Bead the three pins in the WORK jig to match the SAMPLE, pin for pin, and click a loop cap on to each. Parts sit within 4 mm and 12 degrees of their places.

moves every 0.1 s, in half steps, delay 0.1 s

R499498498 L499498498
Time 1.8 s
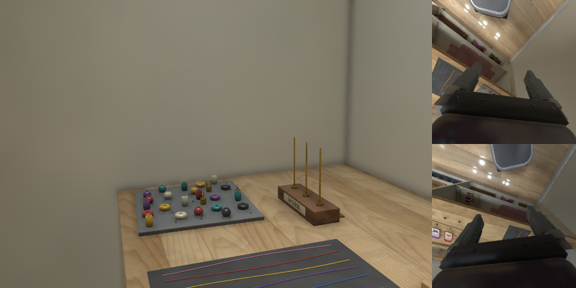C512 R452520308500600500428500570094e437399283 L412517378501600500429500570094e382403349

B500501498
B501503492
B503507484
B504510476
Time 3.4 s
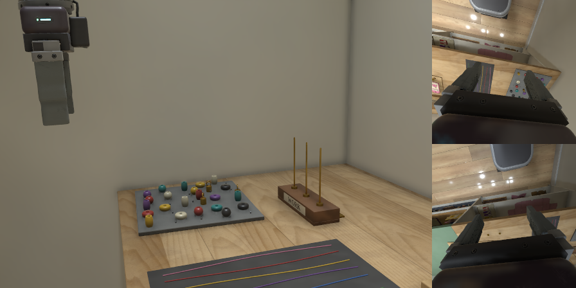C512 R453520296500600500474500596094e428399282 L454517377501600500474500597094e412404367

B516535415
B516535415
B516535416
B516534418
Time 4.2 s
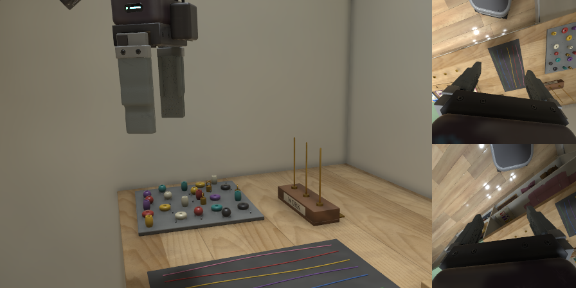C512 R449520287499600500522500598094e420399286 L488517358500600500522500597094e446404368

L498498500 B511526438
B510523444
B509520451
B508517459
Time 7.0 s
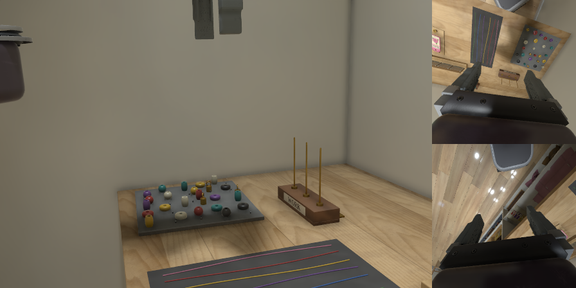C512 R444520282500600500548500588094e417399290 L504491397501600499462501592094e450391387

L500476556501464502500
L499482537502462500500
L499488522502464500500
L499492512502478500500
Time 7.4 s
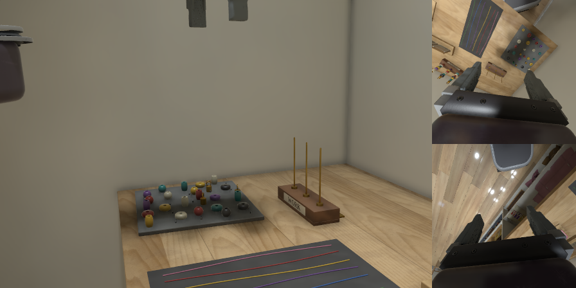C512 R444520282500600500548500588094e417399290 L504487408500600499438501579094e449390391

hold
hold
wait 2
L496498499
L494498499
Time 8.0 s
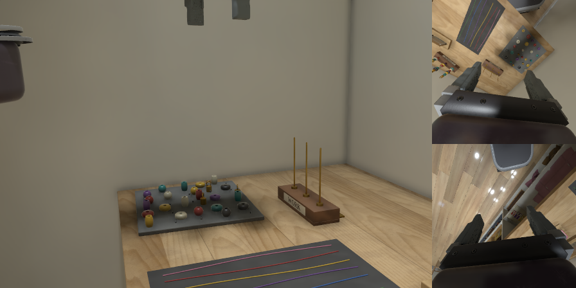C512 R444520282500600500548500588094e417399290 L504486409500600500433500575094e449390391

hold
hold
hold
L497520505500494500460
L495546511500488500460
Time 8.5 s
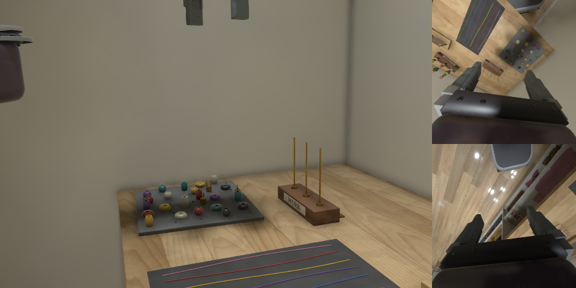C512 R444520282500600500548500588094e417399290 L504486409500600500433500575094e449390391

L495574519500486500460
L496592524500486498476
L496602526500486498500
L493602527502486500500
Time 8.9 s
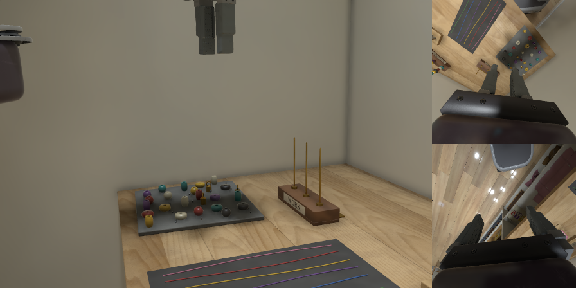C512 R444520282500600500548500588094e417399290 L503501413500600499427500568030e457395395

L493604527502486500500
L495604528500486498500
L495604528500486498500
L495604528502486499500
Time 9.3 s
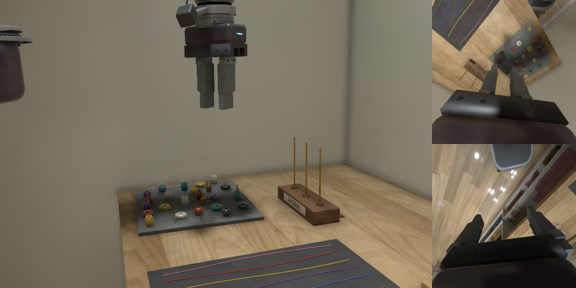C512 R444520282500600500548500588094e417399290 L502523419499600499420500560030e470407404

L493604527502486499500
L495600528503486497500
L496592524501486496500
L495582519500486498500
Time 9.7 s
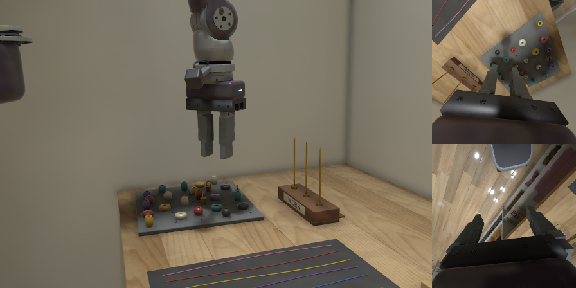C512 R445520282500600500548500588094e416399290 L502546425499600500414499551030e480423413

L497562514502486499500
L498544508502488499500
L498522501
L498506501
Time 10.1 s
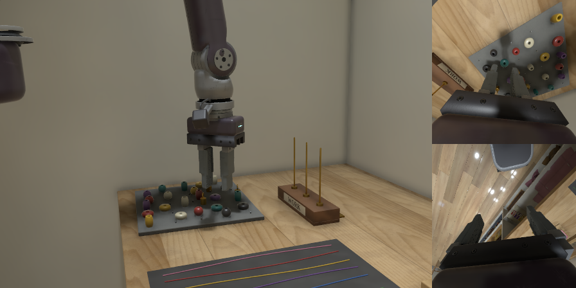C512 R445520282500600500548500588094e416399290 L501560428500600500409500543030e484436418

hold
L498498500
hold
L498498500500498500500
L498498500
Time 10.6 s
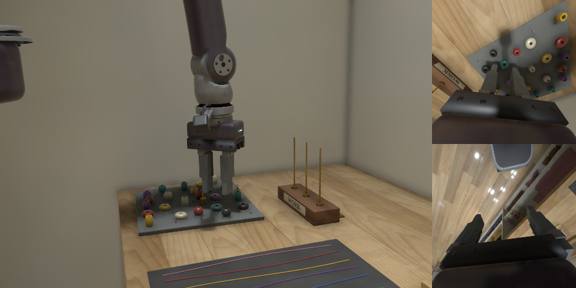C512 R444520282500600500548500588094e417399290 L501561428500600500409500542030e484437418

L498498500500500500500
L498500500
L498510500
L498522501
L498530501
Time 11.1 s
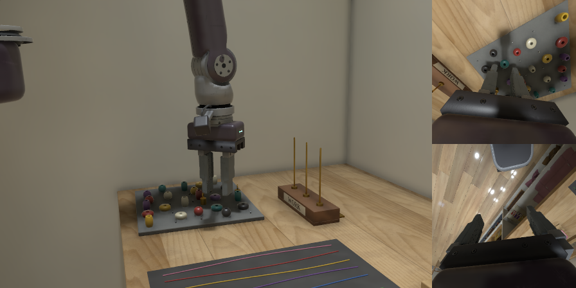C512 R444520282500600500548500588094e417399290 L501562428500600500409500542030e485438419

L498530500
L498524500
L496514499
L498506500
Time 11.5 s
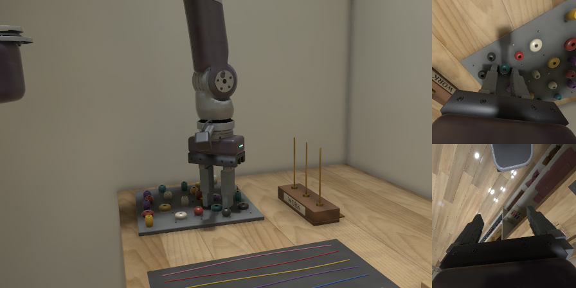C512 R445520282500600500548500588094e417399290 L501569428499600500409500542030e486444420

hold
hold
L498498500500500500470
hold
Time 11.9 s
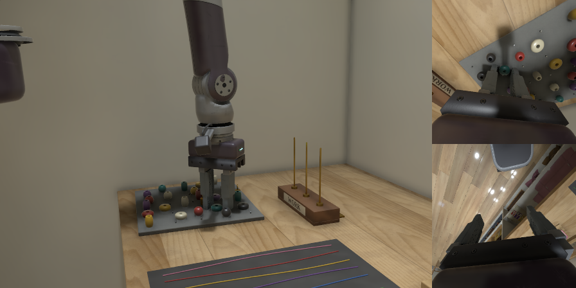C512 R444520282500600500548500588094e417399290 L501570428500600500409500542030e486445420

hold
hold
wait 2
L498478500
L502458500500502500500
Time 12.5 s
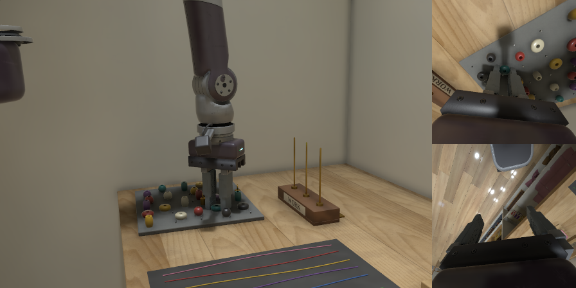C512 R444520282500600500548500588094e417399290 L501570428500600500409500542020e486445420

L512434503500516500500
L525420508500530500500
L542414515500538500500
L559416519498540500500
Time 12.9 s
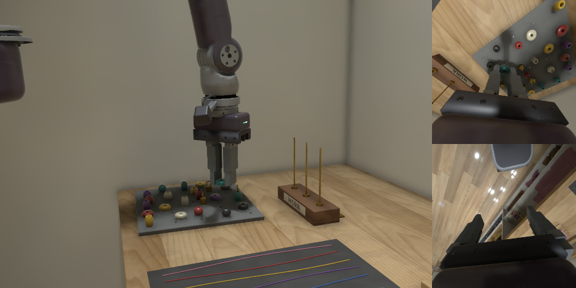C512 R444520282500600500548500588094e417399290 L505555430500600501416500554020e484434418

L571418522498540500500
L575424523500540500500
L580428526500540500500
L584438527500540500500
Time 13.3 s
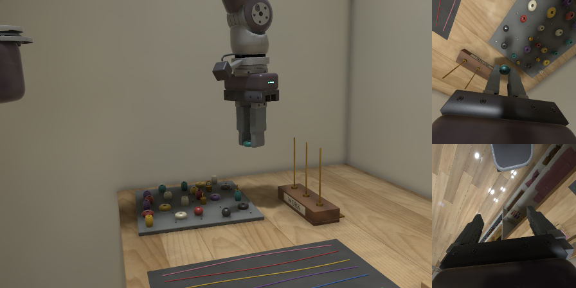C512 R445520282500600500548500588094e417399290 L521539435500600500435500576020e483426415

L581458524500540500500
L575478523500540500500
L559496519500540498500
L540506514500536498500
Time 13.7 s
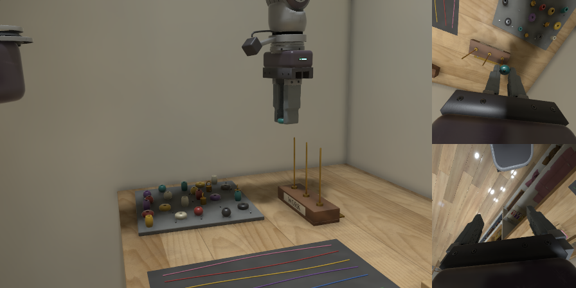C512 R445520282500600500548500588094e417399290 L537531440499600500461500592020e488430415

L519506507500522498500
hold
L498498500
hold
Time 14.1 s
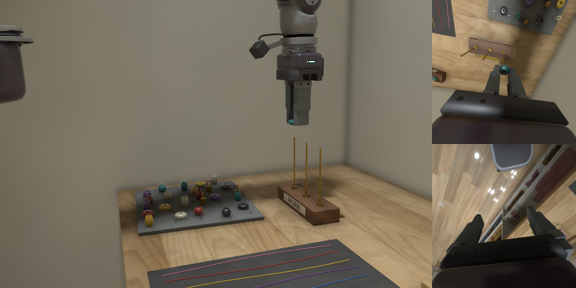C512 R444520282500600500548500588094e416399290 L541533441500600500473500596020e490436416

hold
hold
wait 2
L497512497
L497526497
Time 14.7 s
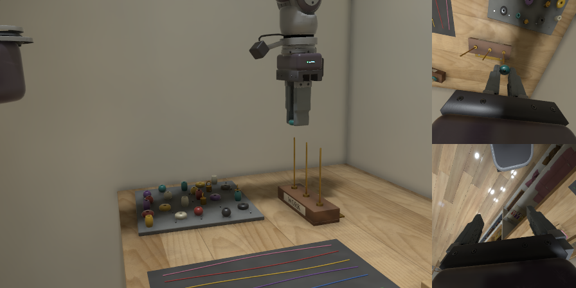C512 R445520282500600500548500588094e416399290 L541533441500600500473500596020e490436416

L499530498
L499524498
L498518500
L498510500
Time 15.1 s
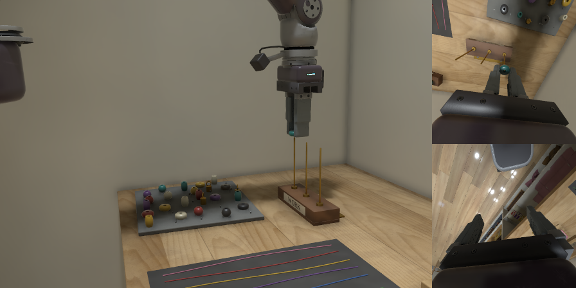C512 R445520282500600500548500588094e416399290 L542539441499600500473500596020e492440417

L496504499
hold
hold
hold
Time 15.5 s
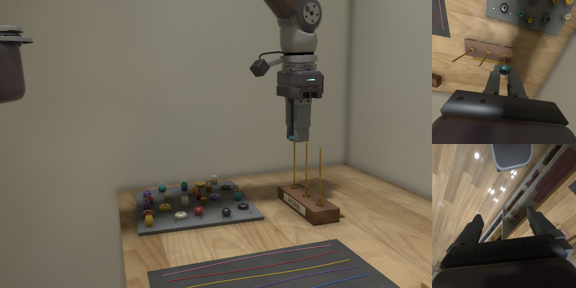C512 R444520282500600500548500588094e416399290 L542541441500600500473500596020e492441417

L498514500
L498534500
L498552500
L498560500
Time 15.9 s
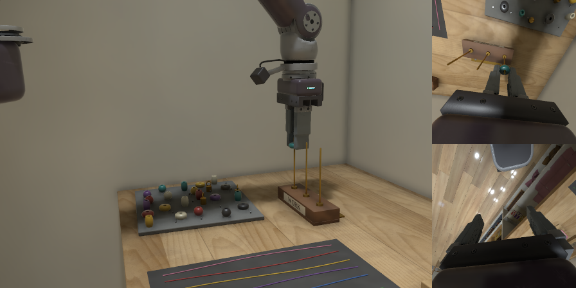C512 R444520282500600500548500588094e416399290 L542546441499600500473500596020e493444417

L496556499
L496546499
L496532499
L496520499500500498510
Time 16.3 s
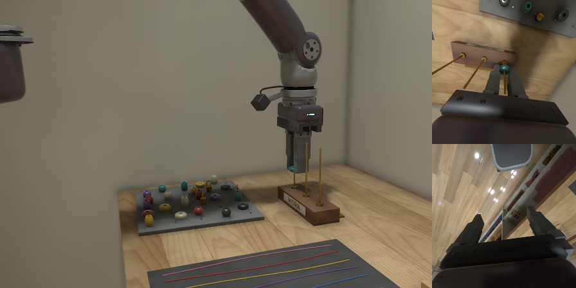C512 R445520282500600500548500588094e416399290 L542557441500600500473500596020e494453418

L498508500500500498509
hold
hold
hold
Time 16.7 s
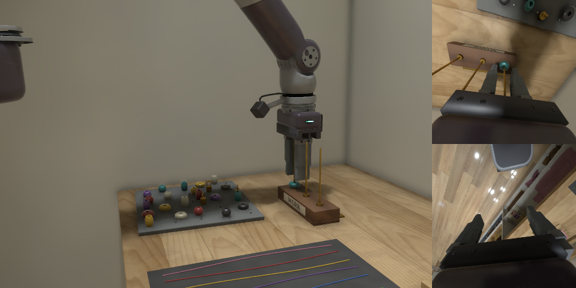C512 R444520282500600500548500588094e416399290 L542559441500600500473500596029e495456418

hold
L494496499
L475490494
L449484489
L422480491
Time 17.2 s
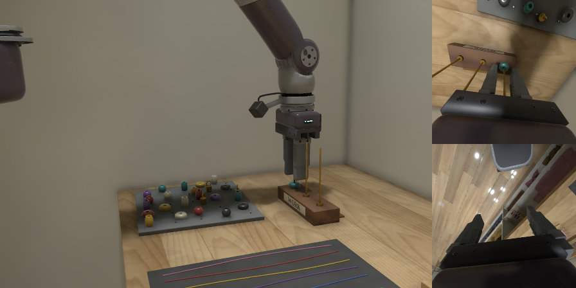C512 R445520282500600500548500588094e416399290 L540559441500600500473500596029e494454418

L399484493500500500497
L388492501
L385502506
L386506511
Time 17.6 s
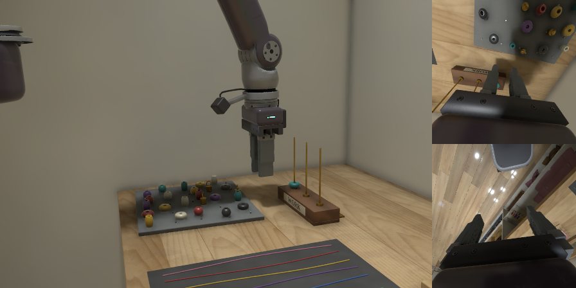C512 R444520282500600500548500588094e417399290 L521556439501600501473500596026e487441420

L386508513
L386508513
L387508513
L398510512
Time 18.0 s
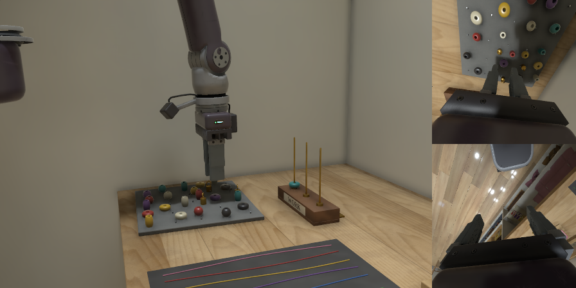C512 R445520282500600500548500588094e417399290 L497559442501600500473500596026e478436427

L409514510498502501500
L430516507
L455512505
L475508502
